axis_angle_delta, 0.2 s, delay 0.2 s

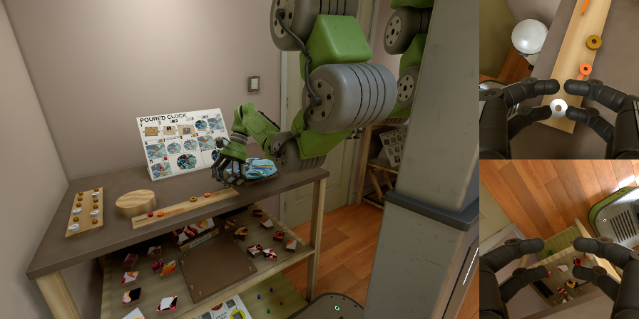R 369 -415 925, 0 0 -100, -86 51 0, 30, tips 18 -23 131, 18 23 131, -18 23 131, -18 -23 131. L 367 263 886, -15 51 -85, 96 27 0, 4, tips 18 12 128, 18 -8 127, -18 -16 131, -18 16 131. Base. Camera -230 537 1211, 81 -47 -34, -51 -86 -5

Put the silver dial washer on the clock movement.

right position: 0.0 0.0 0.0; rotation: -0.74 0.67 -0.04 0.1; thumb: 0.0 0.0 0.0; index: 0.0 0.0 0.0; middle: 0.0 0.0 0.0; ring: 0.0 0.0 0.0
left position: 2.3 -3.3 2.6; rotation: 0.06 -0.01 -1.00 10.3; gripper: 0.3; thumb: 0.0 0.1 0.1; index: 0.0 0.0 0.0; middle: 0.0 0.9 -0.4; ring: 0.0 -0.9 -0.4
base: 0.0 0.0 0.0
